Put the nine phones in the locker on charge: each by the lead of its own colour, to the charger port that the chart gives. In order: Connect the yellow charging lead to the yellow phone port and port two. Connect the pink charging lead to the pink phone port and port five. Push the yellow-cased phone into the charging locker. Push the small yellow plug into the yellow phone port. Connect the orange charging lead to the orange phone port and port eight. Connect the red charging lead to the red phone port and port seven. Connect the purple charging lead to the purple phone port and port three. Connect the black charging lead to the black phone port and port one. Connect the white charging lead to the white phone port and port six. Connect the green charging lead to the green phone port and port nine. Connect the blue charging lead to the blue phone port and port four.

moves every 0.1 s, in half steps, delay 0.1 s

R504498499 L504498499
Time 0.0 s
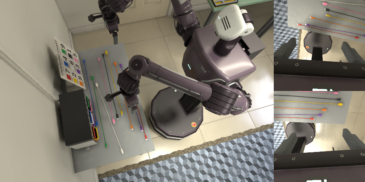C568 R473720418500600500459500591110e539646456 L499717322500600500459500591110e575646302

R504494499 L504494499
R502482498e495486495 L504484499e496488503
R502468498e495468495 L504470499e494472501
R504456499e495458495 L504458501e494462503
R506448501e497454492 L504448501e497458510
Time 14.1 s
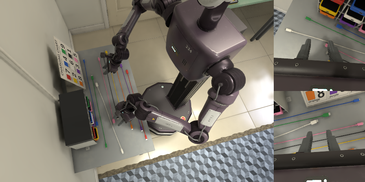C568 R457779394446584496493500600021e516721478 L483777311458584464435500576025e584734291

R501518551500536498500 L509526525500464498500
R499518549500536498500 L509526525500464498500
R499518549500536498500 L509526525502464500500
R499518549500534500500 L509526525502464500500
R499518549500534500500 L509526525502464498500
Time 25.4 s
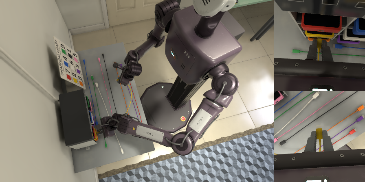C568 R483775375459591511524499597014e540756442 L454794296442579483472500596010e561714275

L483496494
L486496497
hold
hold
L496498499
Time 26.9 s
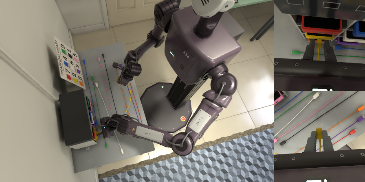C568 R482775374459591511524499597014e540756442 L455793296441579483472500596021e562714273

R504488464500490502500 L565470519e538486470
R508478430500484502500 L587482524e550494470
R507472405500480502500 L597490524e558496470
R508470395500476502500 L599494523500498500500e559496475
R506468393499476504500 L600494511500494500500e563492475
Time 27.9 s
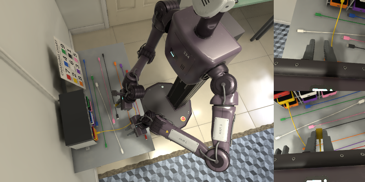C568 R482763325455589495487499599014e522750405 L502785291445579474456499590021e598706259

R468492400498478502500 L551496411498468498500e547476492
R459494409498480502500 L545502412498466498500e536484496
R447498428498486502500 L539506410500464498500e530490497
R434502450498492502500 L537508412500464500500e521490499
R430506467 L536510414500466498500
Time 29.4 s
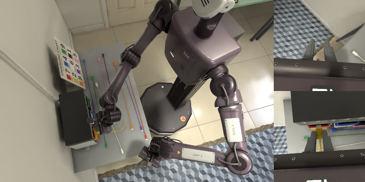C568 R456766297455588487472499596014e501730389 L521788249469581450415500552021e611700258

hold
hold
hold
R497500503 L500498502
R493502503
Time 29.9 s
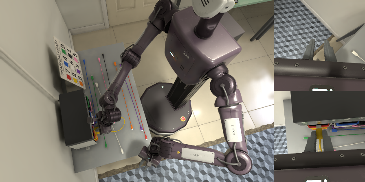C568 R456767297455588487472499596014e501730389 L521788249469581450415500552021e611700258

R489500502498500498500
R488500499
R484498498
R478500497500500502500
R476500497
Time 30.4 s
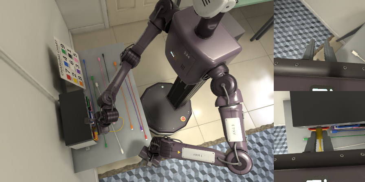C568 R454767296456589487472500596014e500728387 L521787249469581450415499552021e611700258

R478500497
R482500498
hold
hold
R484498500
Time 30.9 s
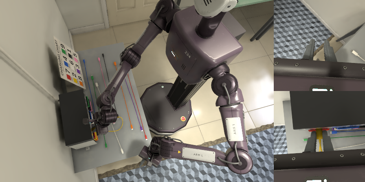C568 R453767296457589488472499596014e499727386 L521787249469581450415499552021e610700258

R484496500
R482496498
R480498497
R480500497
R478502499 L498500502
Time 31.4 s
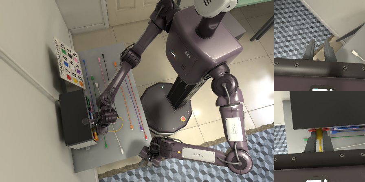C568 R453767296457589488472499596014e499727386 L521787249469581450415499552021e610700258

hold
R476500497
hold
hold
R487500501
R497500503497500505510
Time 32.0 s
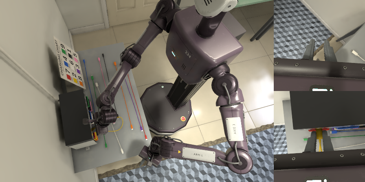C568 R453767296457590488471499596014e500727386 L521787249469581450415499552021e610700258

R499500504497500503507
R499500504
R499500504499500504500
hold
hold
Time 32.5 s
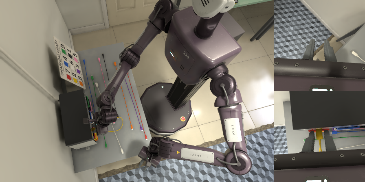C568 R453767296455589487472500596021e499728388 L520788249469581450415500552021e610700258

hold
hold
hold
hold
hold
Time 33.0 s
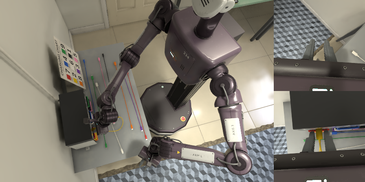C568 R453767296455588487472500596021e499728388 L521788249469581450415500552021e611700258

hold
hold
R501496504
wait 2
R501498504
hold
R505496505
R521482509
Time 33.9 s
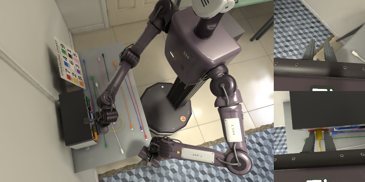C568 R453767296455588487472500596021e499728388 L521788249469581450415500552021e611700258

R540468513500500502500
R567470520498500508500
R586482528497500514500
R595492534494500515500
R596496538494502515500
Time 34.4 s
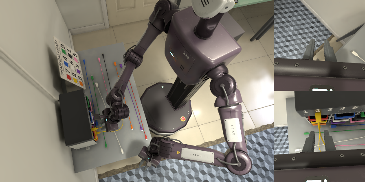C568 R469761301449585485471500596021e506739395 L521788249469581450415499552021e611700258

R586504555497510514500e521528534
R567510573499518512500e522528540
R536516592501526506500
R510520599500530500500
R499514566500520498500 Le502508502
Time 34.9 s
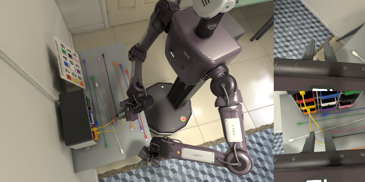C568 R486763320439579491486500599021e511747409 L521788249469581450415500552021e610700258

R499504524 Le506520508
Le512528511
R502500500 Le513530513
Le511528513
Le511530515
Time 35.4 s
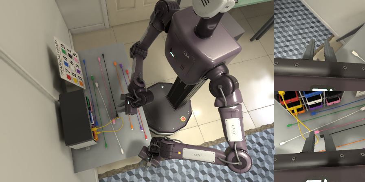C568 R486764325439579495492500600021e512748410 L521788249469581450415500552021e614706261

Le513530515
Le512532517
L500498502e512534519
Le512536521
Le511536523
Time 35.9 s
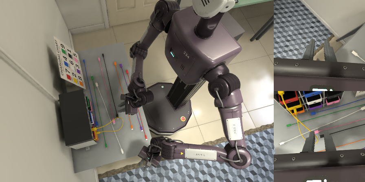C568 R486764325439579495492500600021e512748410 L520788249469581450415500552021e618715266

Le513538525
Le512540529
Le511542531
Le511540533
Le510542537
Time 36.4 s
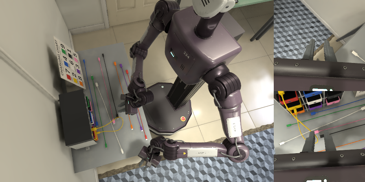C568 R486764325439579495492500600021e512748410 L521788249469581450415500552021e623725274

Le508540539
Le505540540
R500500510500504500500 L500498508500498500500e501540541
R493508550500516500500 L494504536500488498500e486538536
R485518591500528498500 L485510564502480498500
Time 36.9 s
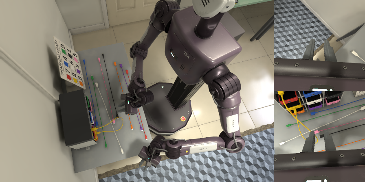C568 R486764326439579496493500600021e512748411 L521788249469581450415500552021e625734283

R483524611499536496500e492508580 L478514587502474498500
R483524611499536496500e461490590 L477516593505470497500
R483522599500532498500e445472586 L478516587505470497500
R484522587500528498500e450464573 L482516578504474499500
R484524587498530498500e482478568 L479516575504476499500
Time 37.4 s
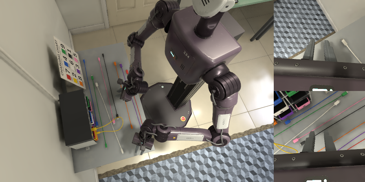C568 R481771355443581515525500597021e503745436 L514792273485584447404500527021e610744289

R484528595498534498500e502488570 L469518583504474499500
R481532600499534496500e511488570 L456514586504474499500
R477534601499534496500e517488570 L440512581504478501500
R475536601498536498500e524488565 L432510573504482501500
R475536599498536498500 L428510565504484501500
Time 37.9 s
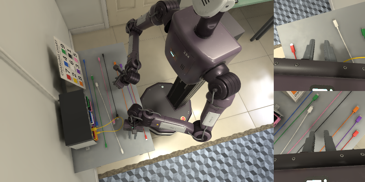C568 R475779378452583529551500586021e505742452 L504797292497586449400500506021e592748295

R474536597498534498500 L440510566504486501500
R468538593498534498500 L470510575504486501500
R463538590498534500500 L514510573504488501500
R458536587498532500500 L558510559502492500500
R453536581498530500500 L556512542502494500500
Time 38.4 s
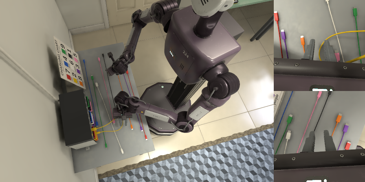C568 R464791407467585541579500562021e517740468 L494800313504587452400500491021e578750306

R446536574498530500500 L496516528502492500500
R439538570498530500500 L434518518502490500500
R433540569498528498500 L406516509502492500500
R438536564498526500500 L409512504502494500500
R451528552498522500500 L424506501502496502500
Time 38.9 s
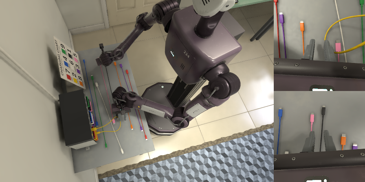C568 R447802428482586547593499537021e522745462 L484805319508588453401500484021e562745315

R469516536500514500500 L449502499502498502500
R487504513500506502500 L480500497
hold
hold
hold
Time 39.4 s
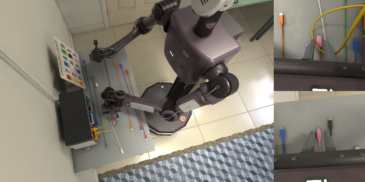C568 R441805434486587548596500528021e521747459 L475806319509588454402500482021e556742318

hold
hold
R501498496 L502498498
L503498497
R503498497
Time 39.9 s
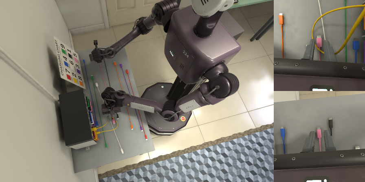C568 R441805434486587548596500528021e521747459 L475806319508588454402500482021e556742318

hold
hold
R502500500502500500500 L518512475500498500500
R502504500506500501500 L529526453
R502506500507500504500 L529532455
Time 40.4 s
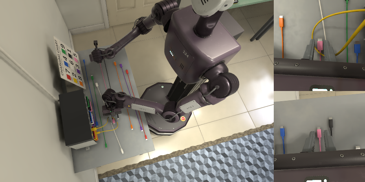C568 R441806434486586550596499528021e520746459 L478809314509588454402500481021e559744315

R500506500507500504500 L516530473
R500508502508500502500 L501520486
R499508504508500502500 L491510496
R502508502508500502500 L485502501
R502508500508500502500 L485502505
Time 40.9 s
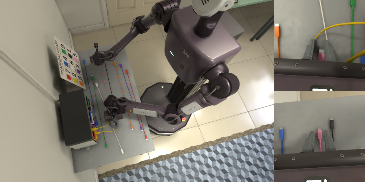C568 R440808434484582555596500528021e517745460 L478813310509588454402500481022e559743314

R500510498505500503500 L489502512
R500510500505500503500 L494502519
R502510500 L496502526
R502510500 L498502526
R502508500 L500502525
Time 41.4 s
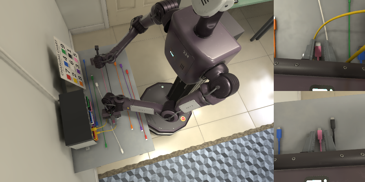C568 R440812435483579559596500528021e514744459 L475813315509588453402500481021e555741318

R502506498500500500500 L501502521
L501502515
R502500498 L502502511
hold
hold
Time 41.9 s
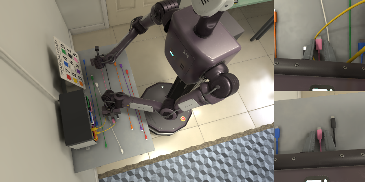C568 R440813435483579559596500528021e514744458 L474813318509588453402500481021e554741320

R502498500500500500479 L503502503502500500490
L504502501502500500490
L504502501500500500490
hold
L504502501502500502493
R502498498 L502502500502500502493
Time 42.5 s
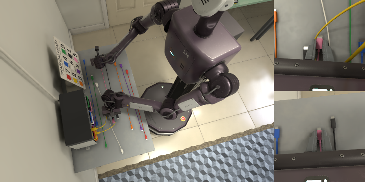C568 R440813435483579559596500528010e514744458 L474813318509588454402500481015e554741320

L502502500500500500493
hold
hold
hold
hold
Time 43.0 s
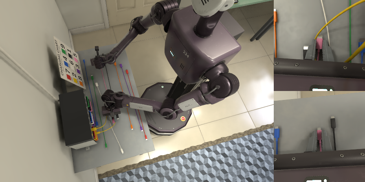C568 R440813435483579559596500528010e514744458 L474813318509588453402501481015e554741320

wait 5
R504498499
hold
hold
R502498500
hold
hold
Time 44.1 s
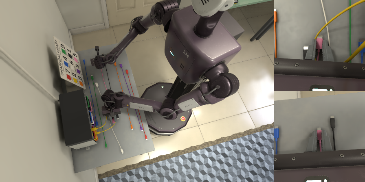C568 R441813435483579559596500528010e515744458 L474813318509588453402501481014e554741320

L517498506
L531496509
L539494511
L540492511
L540490511
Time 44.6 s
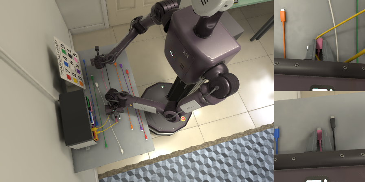C568 R440813435483579559596500528010e515744458 L481812320509588454402500482014e561745317

L539492511
L539492511
L539490509
L539490511
L539492511
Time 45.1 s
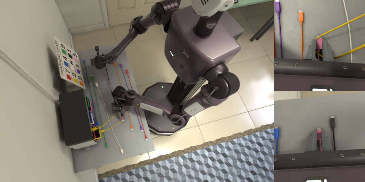C568 R441813434483579559596500528010e515744458 L491809324508588454402500482014e569749314

L539492509
L537490509
L527486506e518508502
L516482504e507504506
L494484499
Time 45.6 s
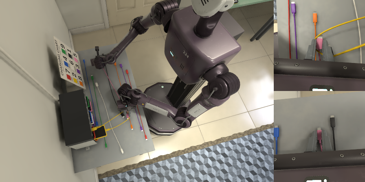C568 R441813434483579559596500528010e515745458 L498807326508588454402500481014e574751312

R502494502 L476488490
R508470500 L466492486
R518446494500498500500 L464494488
R532446477500488500500 L465492490
R545460457502478500500 L465492490
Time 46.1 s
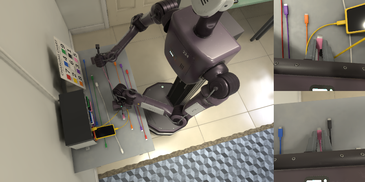C568 R443806433481579558595500530010e515743462 L490804324510588454402501481014e569749314

R548478443502470500500 L465494490
R547492437500466500500 L466492488
R546500433500464498500 L472486487502504502500
R546500433500464500500 L481478483502508502500
R548498433500464500500 L506472481502514500500
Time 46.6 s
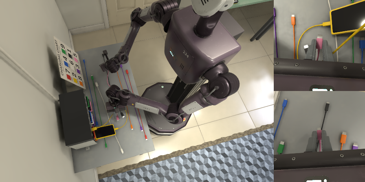C568 R457802415463579549580500561010e511737468 L481801320507588454401500484014e562745315

R548498433500464500500 L531468480500516500500
R548498435498464500500 L543468481500518500500
R548500433498464500500 L545466482500518500500
R548500435500464500500 L545468484500518500500
R546500435500464498500 L543468483500518498500
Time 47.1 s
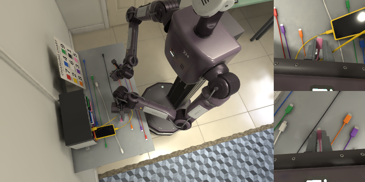C568 R470802397448578533554500584010e502733465 L491792316499589454400499502014e575749307

R546500435500464498500 L543468483500518498500
R548500435500464500500 L543468483500518500500
R548498433498464500500 L539470480500518500500
R548498433498464500500 L536474479502518500500
R546500433500464500500 L529478480502518498500e540508503
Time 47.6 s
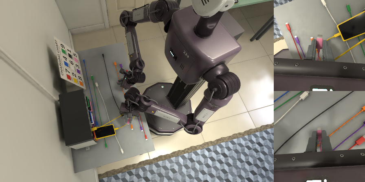C568 R483802379440579513522500598010e494732455 L501784311491589456402499520014e589751303

R544500434500464500500 L525480479500518498500e536506506
R538500435500464498500 L519482478500520500500
R523502436500464498500 L515484479500520500500
R488506438500466500500 L511486478500518500500
R452510442500468500500 L507488477500518500500
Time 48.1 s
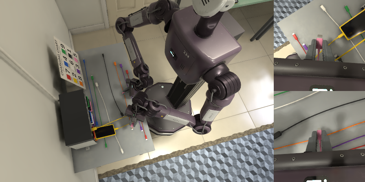C568 R488803361439579493488499599010e489732444 L506779305483590459407500537014e599752304

R427512450498474500500 L503490476500520498500
R415510460498480500500e498498502 L501492476500520498500
R411504467500488500500e499500496 L503492478502518500500
R414500474500494500500e500504490 L503490478500518500500
R418500475e499504485 L503490476500520500500
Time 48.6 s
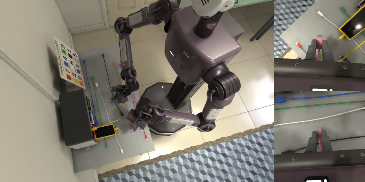C568 R468805350441579483472499596010e489731443 L506777299477590463415500552014e603753308

R419498477e497504479 L503492476502520500500
R427496479e495502476 L503490478500518500500
R434498483e495500476 L503492480500516500500
R448498486e495498476 L504494484500512500500
R460498489e494496480 L504496491500508500500
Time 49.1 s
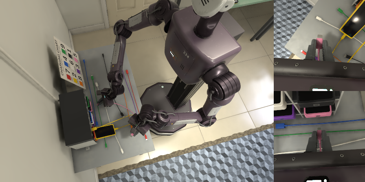C568 R446806344441579483472500596010e488732437 L507775292471591469426500567014e606755317

R479496493 L503496495500504500500
L502498498500502500500
hold
hold
hold
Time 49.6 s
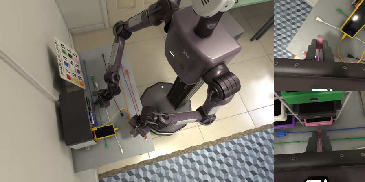C568 R444805343441579483472500596010e487731436 L507775291471591469427500569014e606756318

hold
hold
R500500502
hold
R502498502
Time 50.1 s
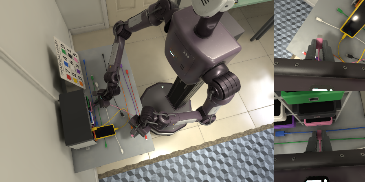C568 R443806343441579483472500596010e487731436 L507775291471591469427500569014e606756318

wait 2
R498498500
R495498497
R491498496
R488498497
R486498497
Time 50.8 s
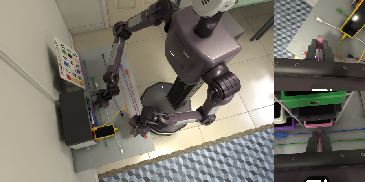C568 R442806342441579483472500596010e487731435 L507775291471591469427500569014e606756318

R482496496
R481496496
R479496495498502502500
hold
hold
